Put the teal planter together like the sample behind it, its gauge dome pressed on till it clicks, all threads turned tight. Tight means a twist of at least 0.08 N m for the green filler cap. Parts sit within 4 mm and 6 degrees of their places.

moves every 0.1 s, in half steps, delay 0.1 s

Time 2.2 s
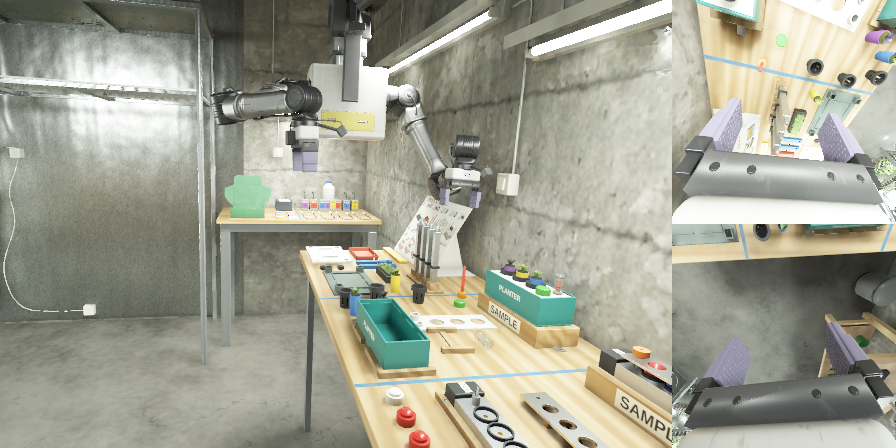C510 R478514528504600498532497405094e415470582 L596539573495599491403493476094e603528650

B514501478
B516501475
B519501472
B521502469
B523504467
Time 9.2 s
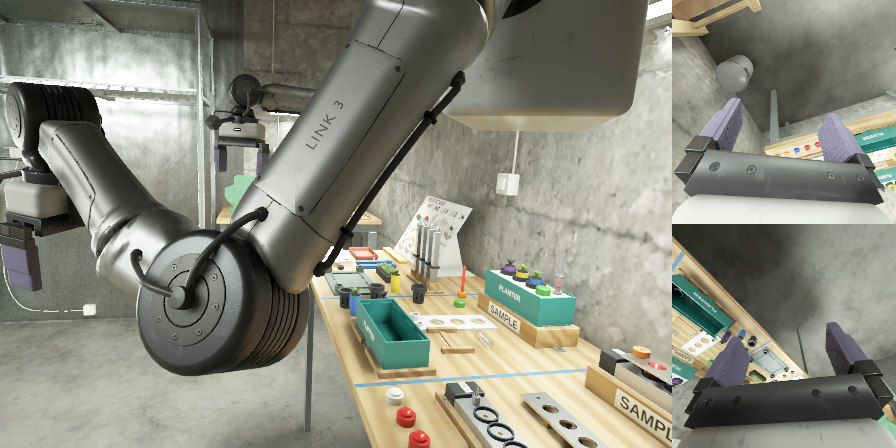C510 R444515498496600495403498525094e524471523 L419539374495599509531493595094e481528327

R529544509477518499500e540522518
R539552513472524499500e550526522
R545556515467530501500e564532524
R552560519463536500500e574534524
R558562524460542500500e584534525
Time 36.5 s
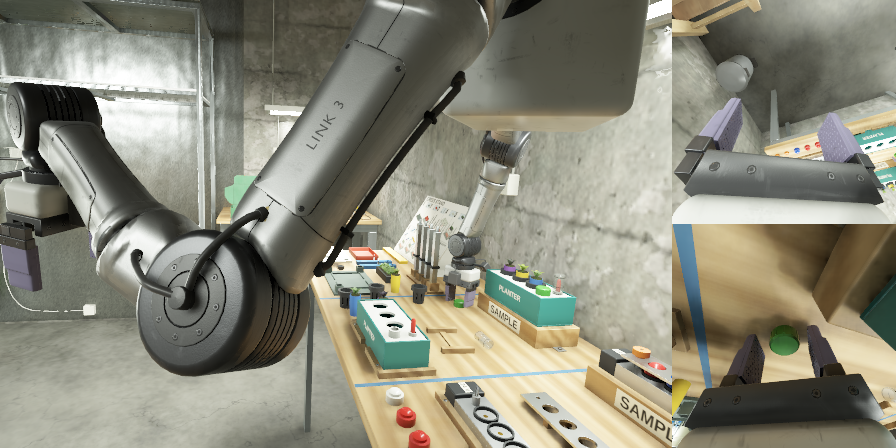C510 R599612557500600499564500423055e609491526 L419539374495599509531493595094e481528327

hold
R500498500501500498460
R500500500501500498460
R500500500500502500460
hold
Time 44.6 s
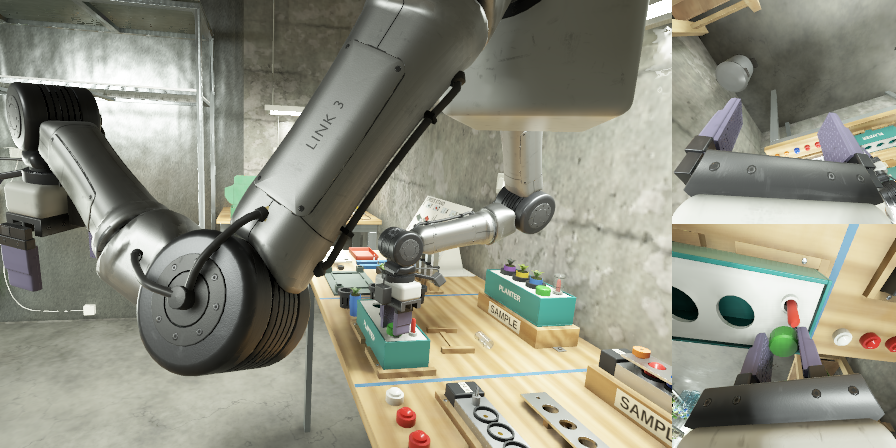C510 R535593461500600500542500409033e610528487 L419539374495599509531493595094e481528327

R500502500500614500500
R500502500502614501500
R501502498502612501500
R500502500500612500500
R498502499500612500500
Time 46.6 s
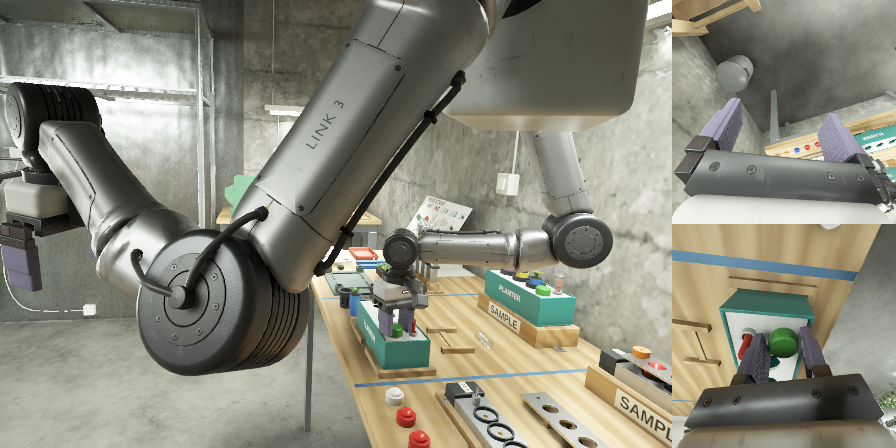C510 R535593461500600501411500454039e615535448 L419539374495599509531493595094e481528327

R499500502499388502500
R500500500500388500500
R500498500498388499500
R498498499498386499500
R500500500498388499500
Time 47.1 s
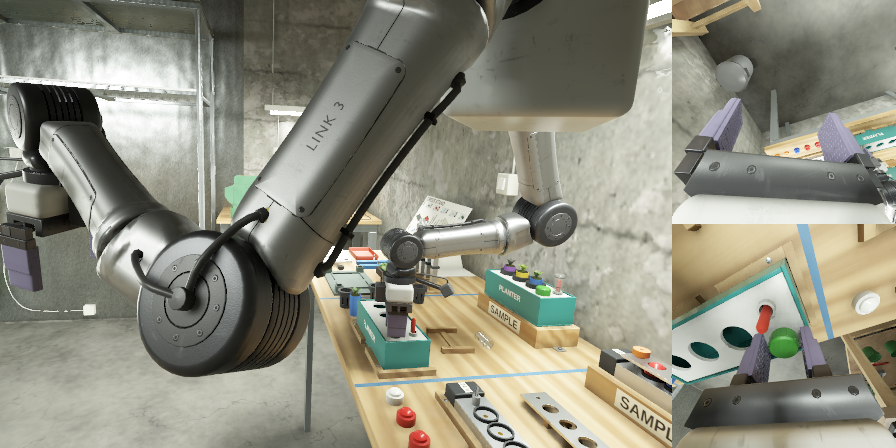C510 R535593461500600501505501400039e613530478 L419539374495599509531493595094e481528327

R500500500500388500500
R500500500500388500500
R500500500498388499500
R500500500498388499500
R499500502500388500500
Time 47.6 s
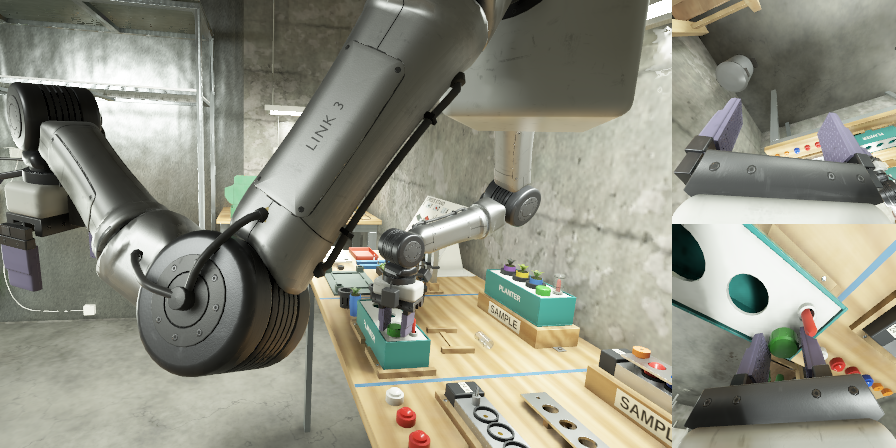C510 R535593461500600501589500454039e603524499 L419539374495599509531493595094e481528327

R500500500500388500500
R500500500498388499500
R498500499498394499500e465480531
R499500502500432500500
hold
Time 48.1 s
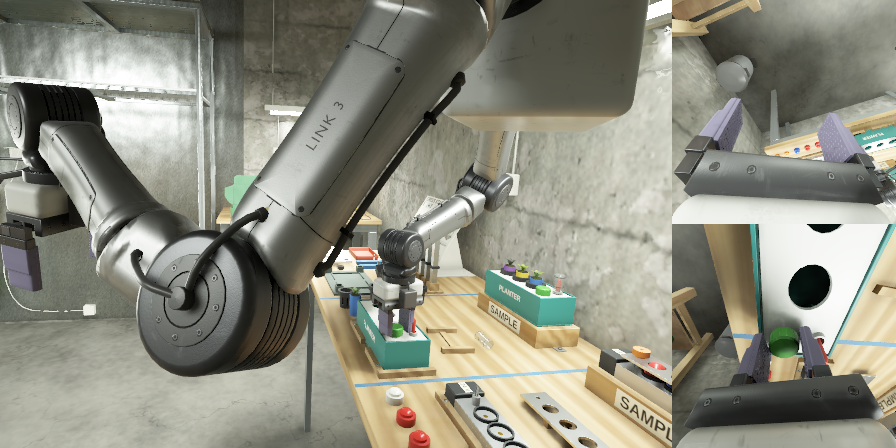C510 R535593461500600501586500552039e593517511 L419539374495599509531493595094e481528327

hold
R500498500500502500461
hold
hold
hold
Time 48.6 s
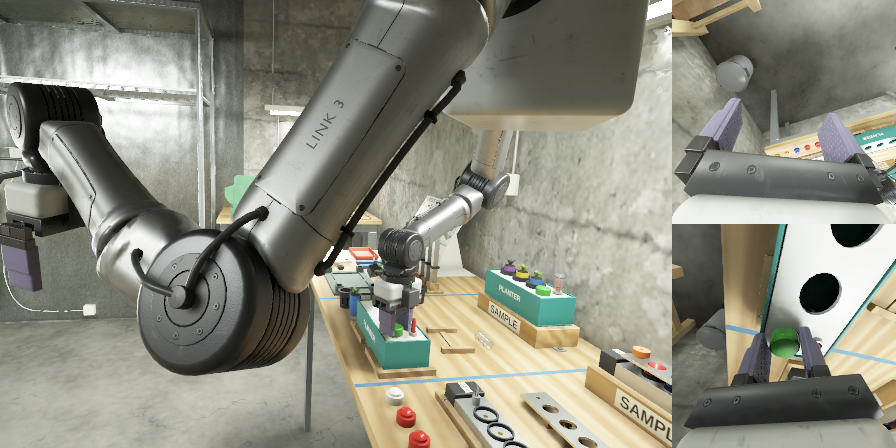C510 R535593461500600501580500560034e592517511 L419539374495599509531493595094e481528327

hold
hold
R500502500500546500500
R500502500500592500500
R501502498500612500500
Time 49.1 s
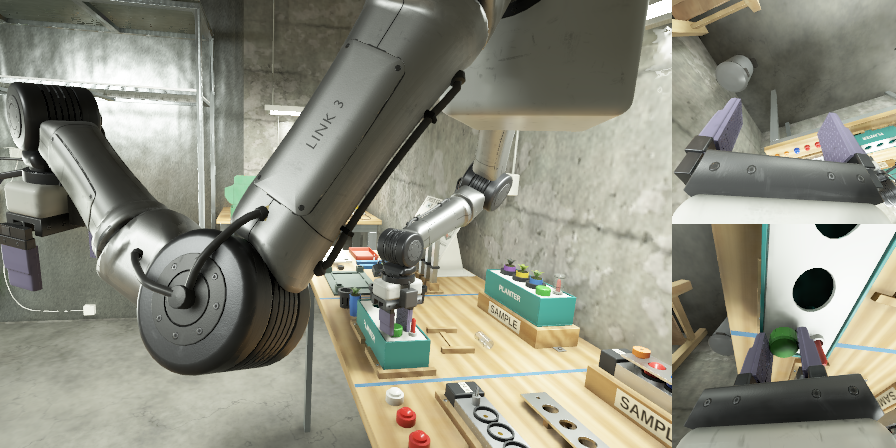C510 R535593461500600501591500541033e593517510 L419539374495599509531493595094e481528327

R501502498499612502500
R500502500499614502500
R500502500500614500500e544528443
R500502500502612501500
R501502498502612501500
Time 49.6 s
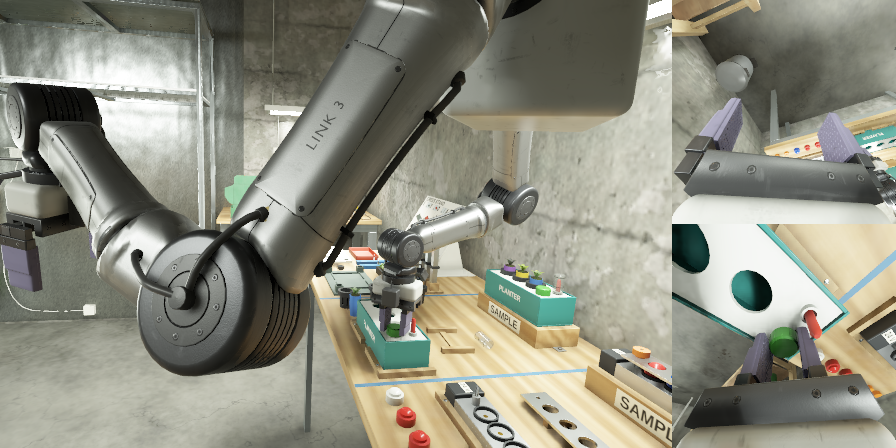C510 R535593461500600500587500451033e604524499 L419539374495599509531493595094e481528327

R498502499502614501500
R498502499502614501500
R500502500502612501500
R500502500502612501500
R500502500502612501500
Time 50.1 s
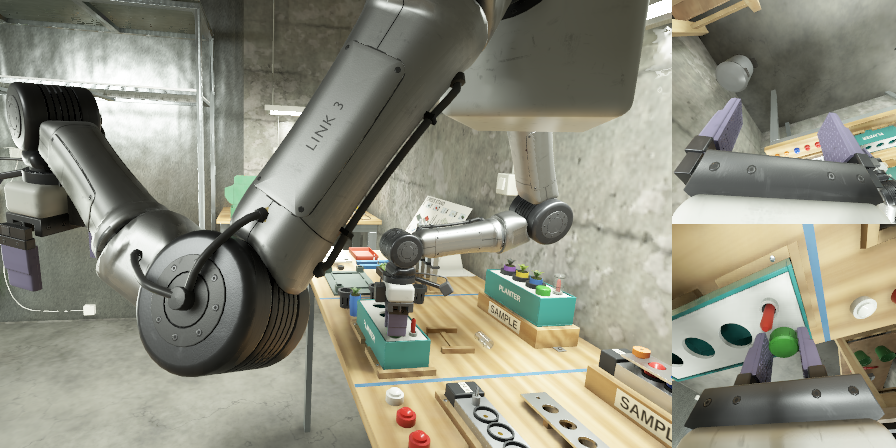C510 R535593461500600500491500400033e613530478 L419539374495599509531493595094e481528327

R500502500502612501500
R500502500502612501500
R498502499502612501500
R498502499502612501500
R498502499502612501500
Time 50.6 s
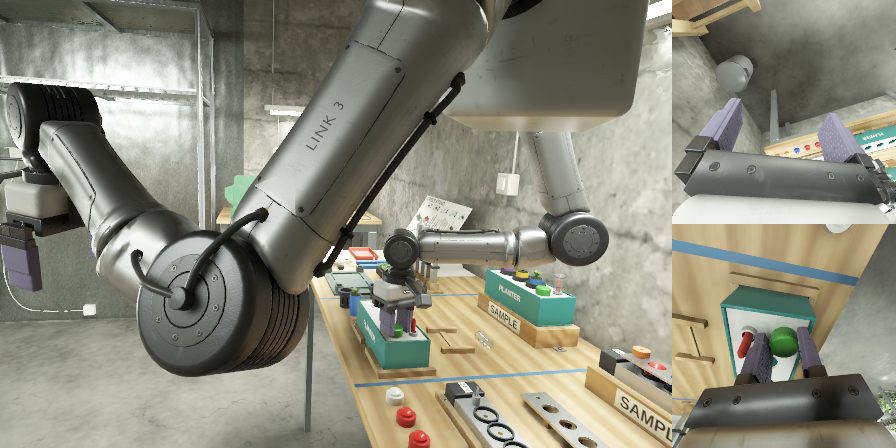C510 R535594461500600500410500457033e615535449 L419539374495599509531493595094e481528327

R498502499500614500500
R498502499500606500510
R498502499500566500506
hold
hold
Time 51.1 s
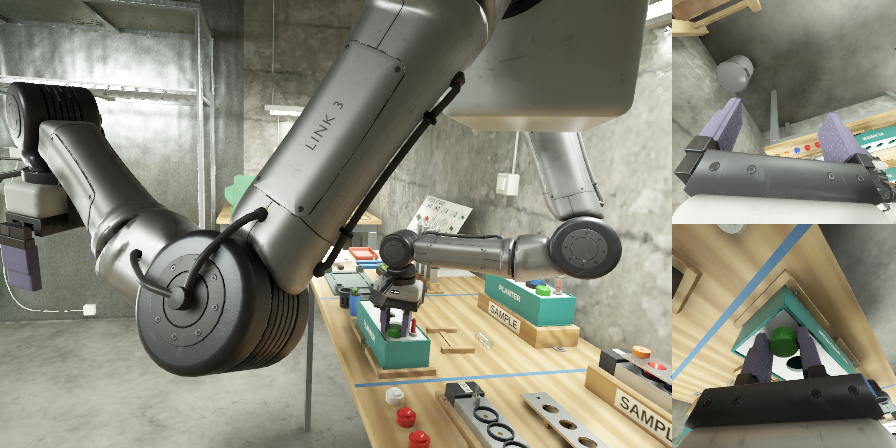C510 R535594461500600500407500537037e605534421 L419539374495599509531493595094e481528327

R497498500502492501500
R497498500502454501500
R499500502500412500500
R500500503501390498500e545504616
R499500502500386500500
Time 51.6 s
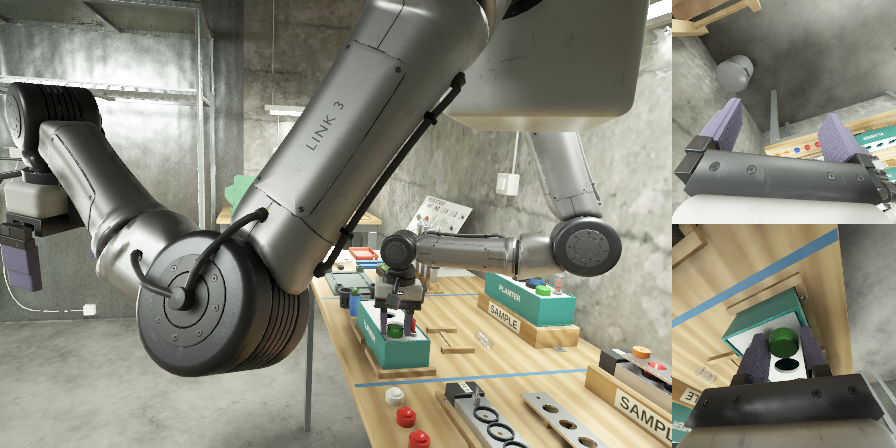C510 R535594461500600501400500495039e609535429 L419539374495599509531493595094e481528327

R500500500498386499500
R500500500498386499500
R500500500500388500500
R500500500500388500500
R500500500498388499500
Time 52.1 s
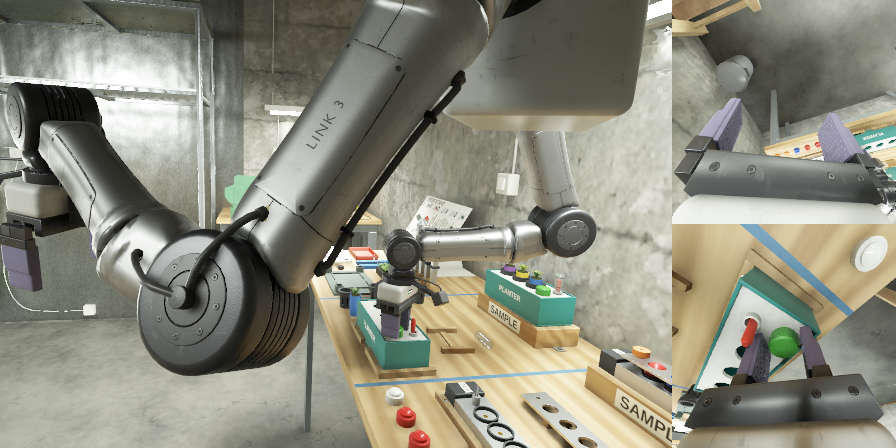C510 R535594461499600501454501411039e616533461 L419539374495599509531493595094e481528327

R499498502498388499500
R499500502498388499500
R498500499500388500500
R500500500500388500500
R500500500498388499500
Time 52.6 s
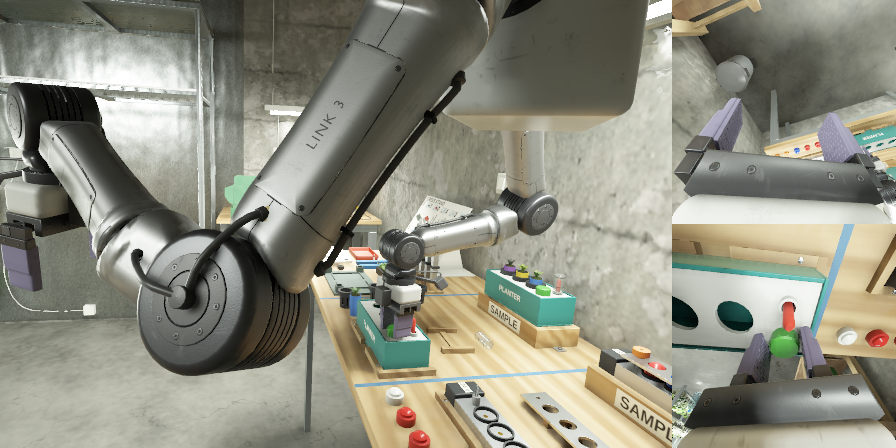C510 R535594461499600501554501416039e610528488 L419539374495599509531493595094e481528327

R499500502498388499500
R500500500500388500500
R500500500500388500500
R500500500500386497500
R497498500500386500500
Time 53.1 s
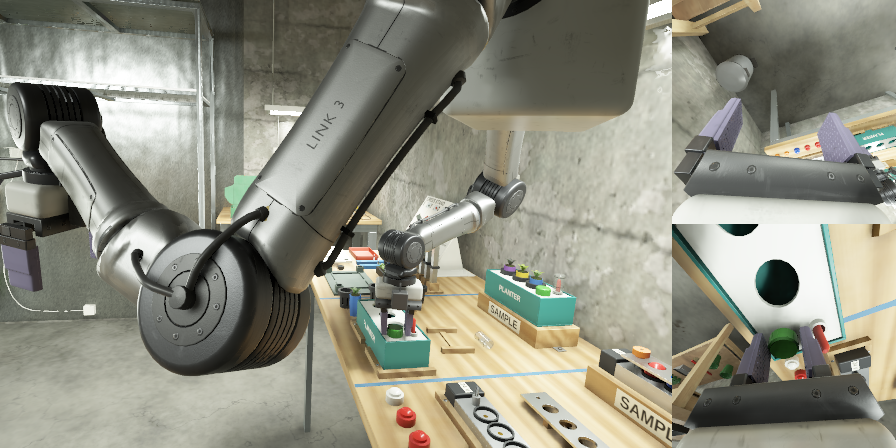C510 R535594461500600500600500494039e599521505 L419539374495599509531493595094e481528327

R500498500500396500500
R503500500500434500500
hold
hold
R500500500498500499461
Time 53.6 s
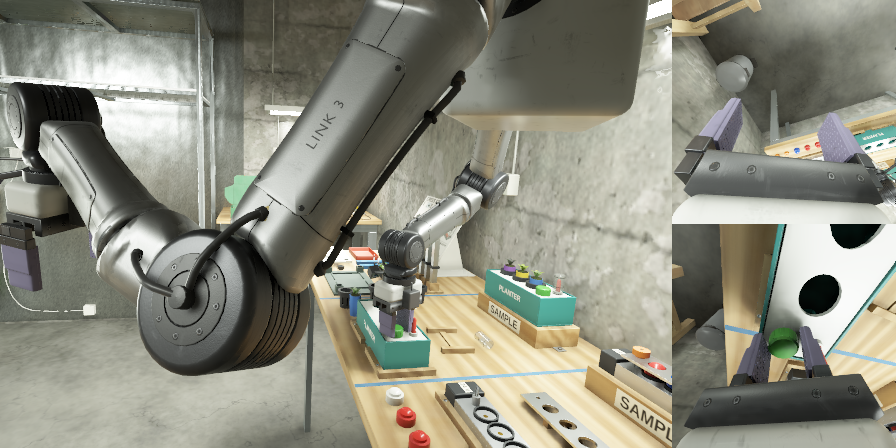C510 R535594461500600500579500561039e591517512 L419539374495599509531493595094e481528327

hold
hold
hold
hold
R500500500
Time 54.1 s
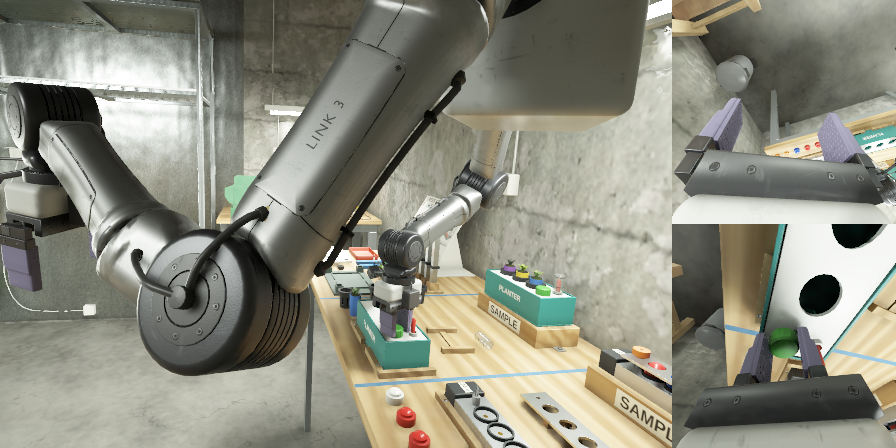C510 R535594461500600500579500561033e591516512 L419539374495599509531493595094e481528327

hold
hold
R500500500502546501500
R500500500502592501500
R501500498500612500500e544526456
R500500500500612500500
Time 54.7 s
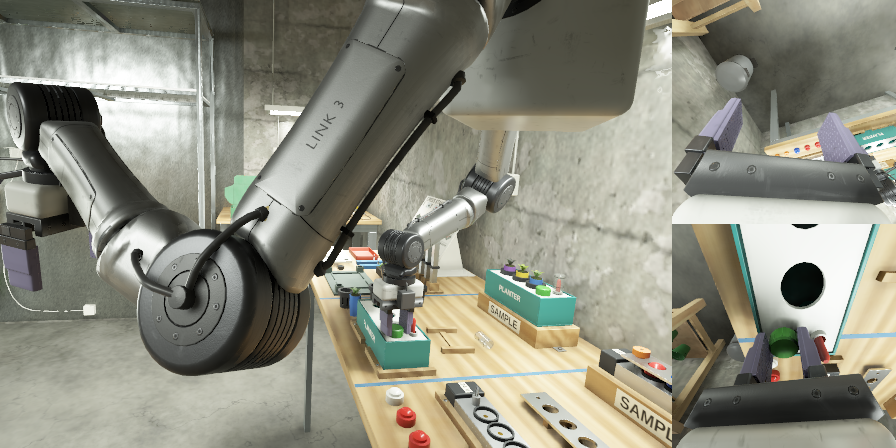C510 R535594461500600500597500522033e594518509 L419539374495599509531493595094e481528327

R500500500501612498500
R500500500501612498500
R500502500501614498500
R500502500502614501500
R500500500502612501500
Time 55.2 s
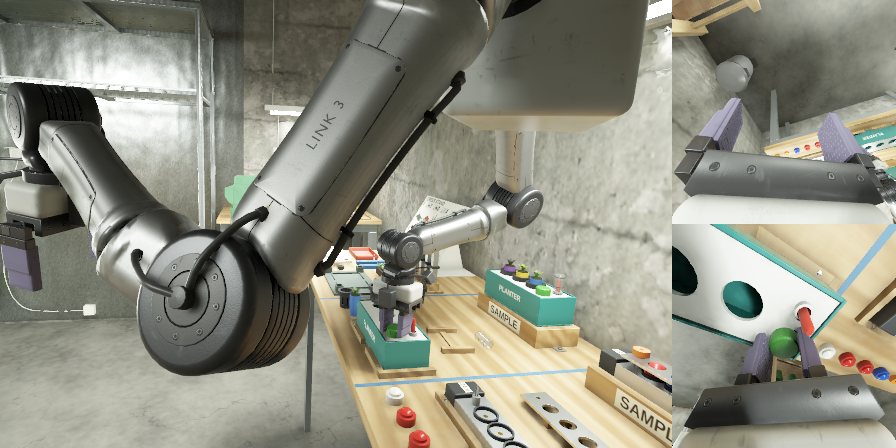C510 R535594461501600500568499427033e605525496 L419539374495599509531493595094e481528327

R500500500500612500500
R498500499500612500500e530528407
R500500497501612498500
R501500498500612500500
R500500500500612500500
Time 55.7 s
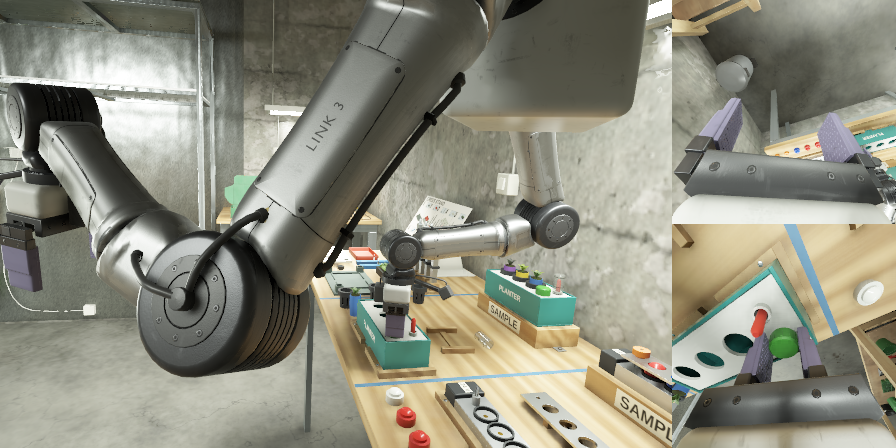C510 R535594461501600500471500404033e614532473 L419539374495599509531493595094e481528327

R500502500500612500500
R498502499500610500500
R498500499500610500500
R498500499500604500500
R500500500500568500500
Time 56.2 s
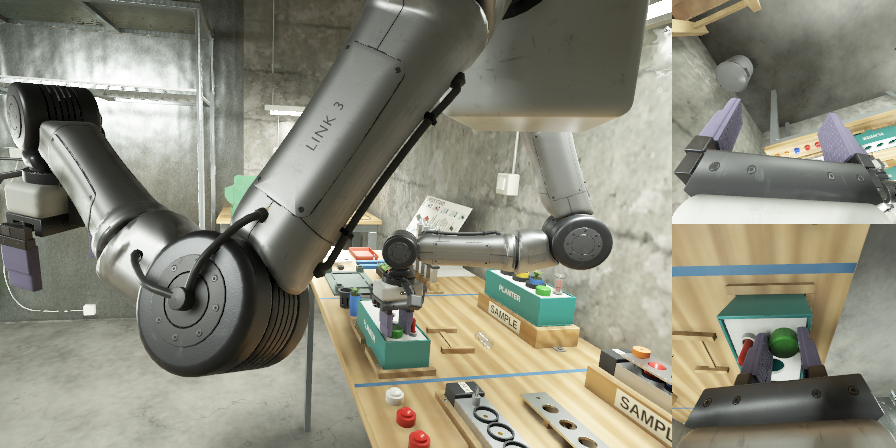C510 R535594461500600499406500465033e614535443 L419539374495599509531493595094e481528327

hold
R503500503501506498500
hold
R500500500
R500500500500502500510
R500500500500502500506
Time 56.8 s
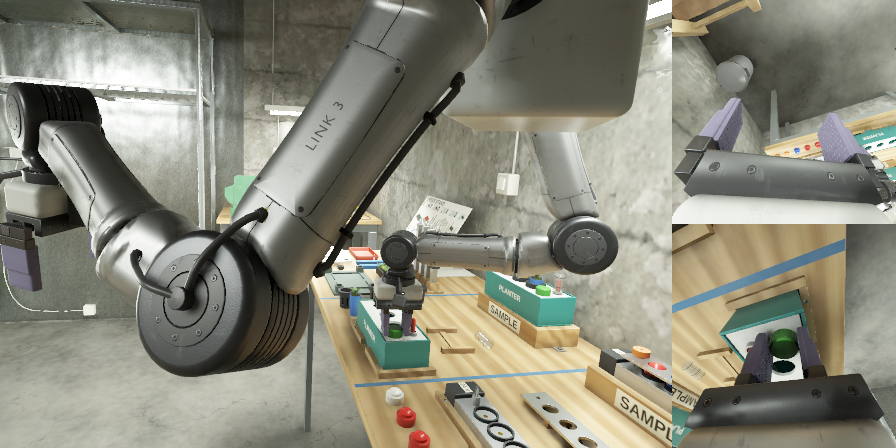C510 R535594461500600499400500494033e611535434 L419539374495599509531493595094e481528327

hold
hold
hold
hold
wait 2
R500484500
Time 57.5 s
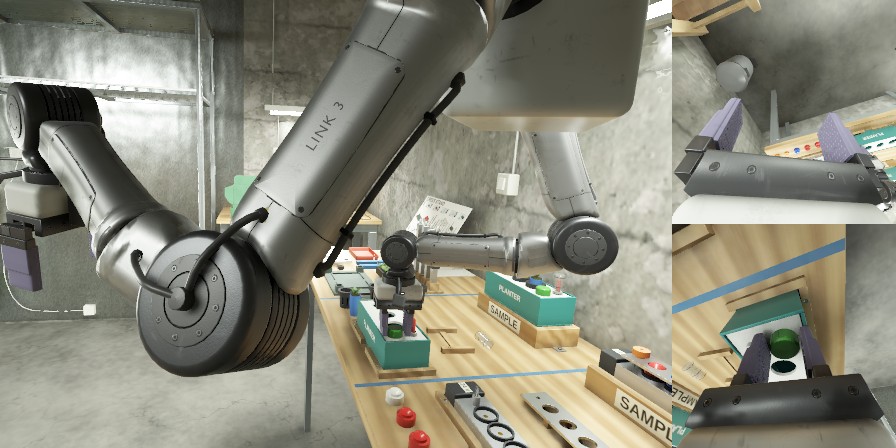C510 R535594461500600500400500495039e611535434 L419539374495599509531493595094e481528327

R502466501500498500500
R506446502503490500500
R515436507506478500506
R534446516511452499500e554480560
R550464525517426499500
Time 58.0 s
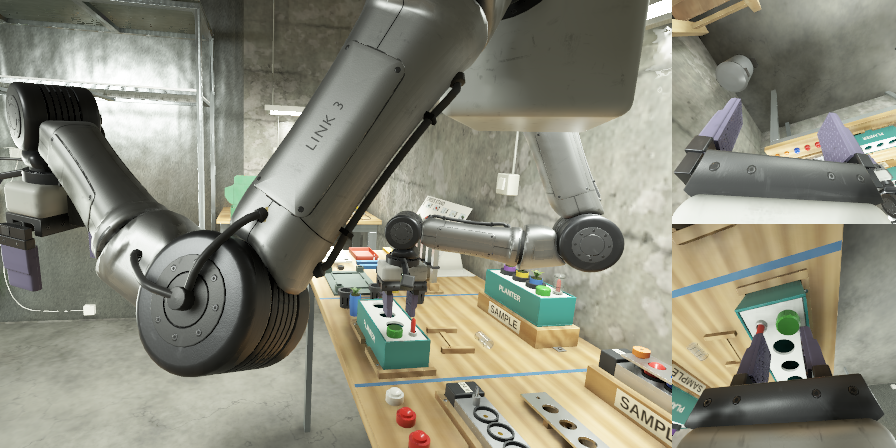C510 R537582462500600503402500483039e614534436 L419539374495599509531493595094e481528327

R560482528522410496500
R560492528525406492500
R560498528525406487500
R562502529524408484500
R560506528524410481500
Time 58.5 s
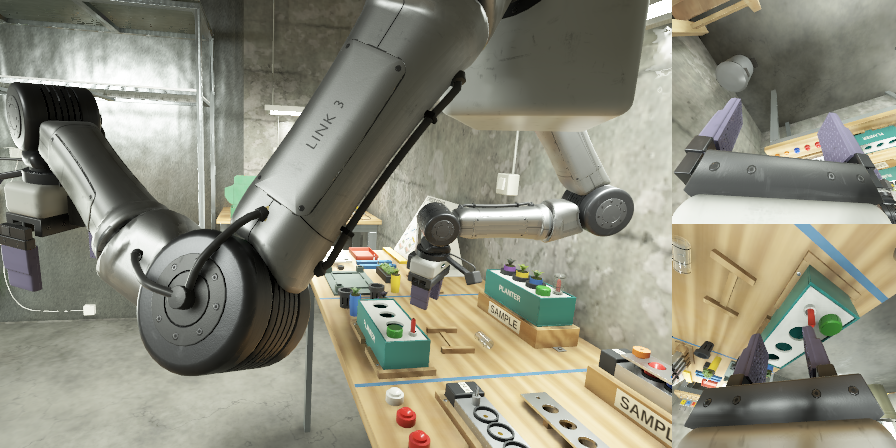C510 R551579469497598521440515422045e634522463 L419539374495599509531493595094e481528327

R562508527525412477500e523438605
R562512527526412473500
R562514529527414468500
R560516528529416464500
R562518527528416461500
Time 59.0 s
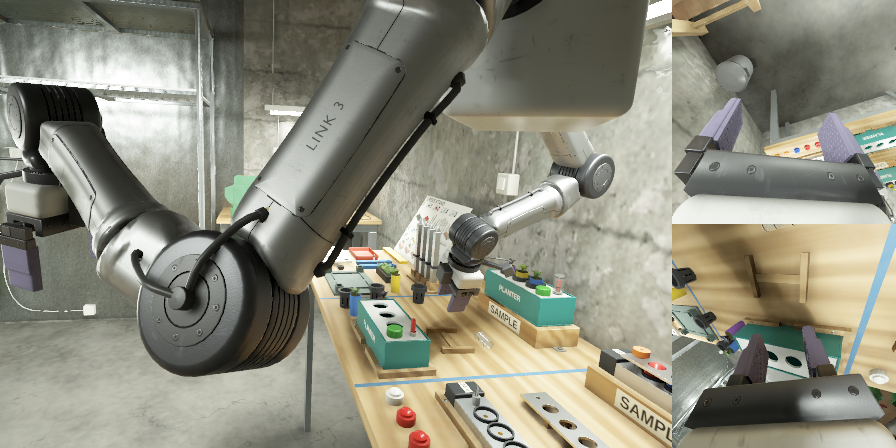C510 R569582477493590542529542414045e639506489 L419539374495599509531493595094e481528327

R562520527528418458500
R560524528531420455500
R560528528531424452500
R560532525530428450500
R554536523528436453500
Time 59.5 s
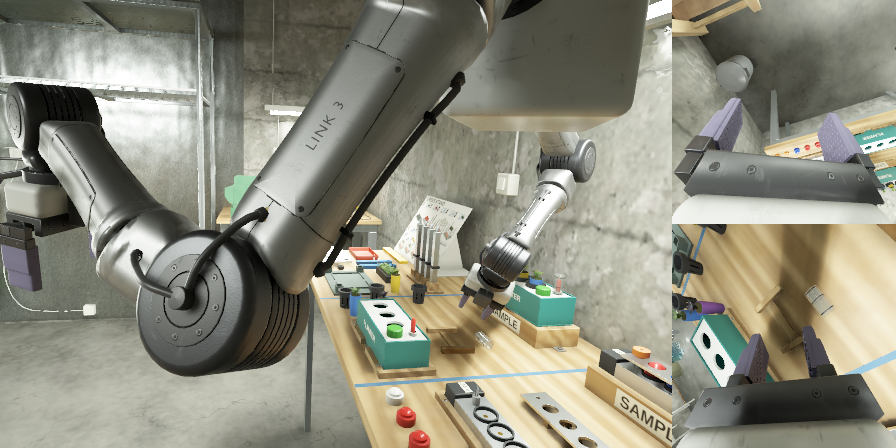C510 R586588485490579560591532473045e636500500 L419539374495599509531493595094e481528327

R544538519524446457500
R534538513517462468500
R523534510512474476500
R515528505507484485500
R507520504504492493500
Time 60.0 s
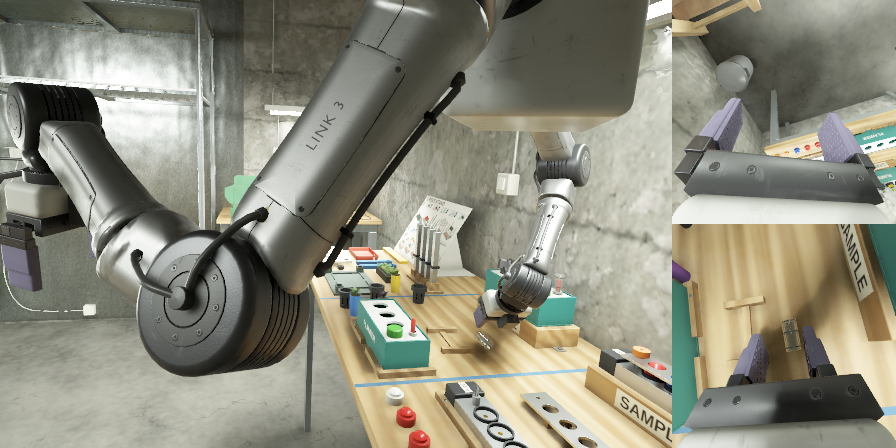C510 R595598489488571569599502515045e634503500 L419539374495599509531493595094e481528327

R504514501
R502510501
hold
hold
hold
R500516503
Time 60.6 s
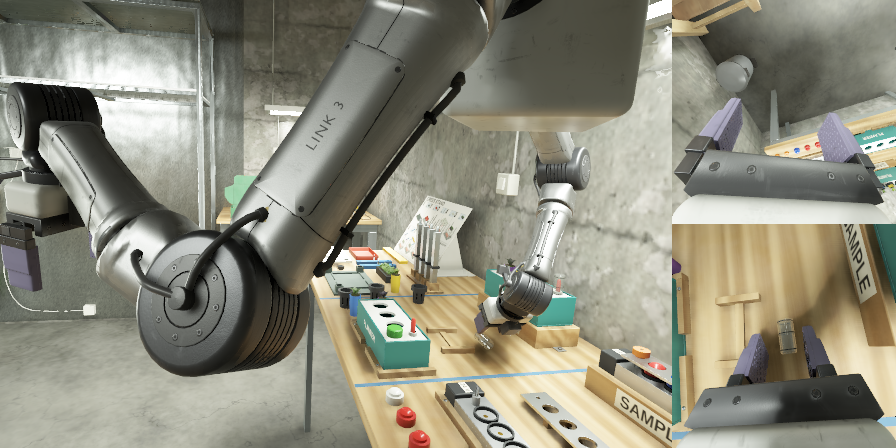C510 R596601489488571570599501517045e633505498 L419539374495599509531493595094e481528327

R499532507500500497500
R498538509
R496536510
R501530508
R500520506
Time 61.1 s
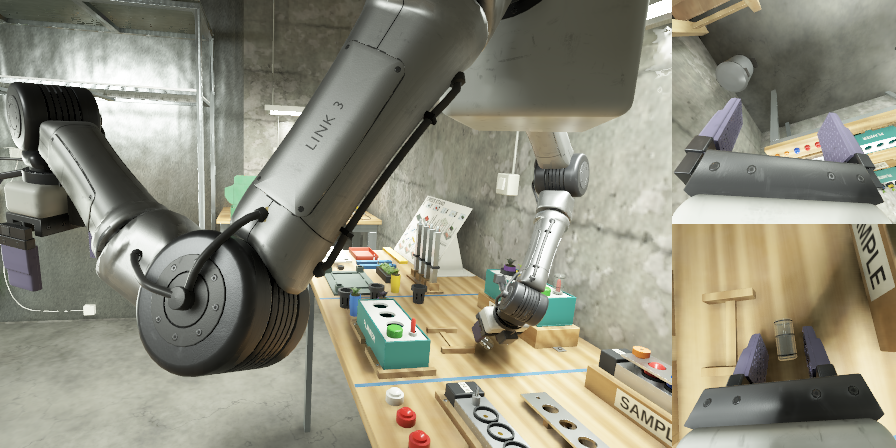C510 R596608491489571570599499517045e632509496 L419539374495599509531493595094e481528327

R500510503
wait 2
R500500500500500500460
R500500500500500500460
R500500500500500500460
hold
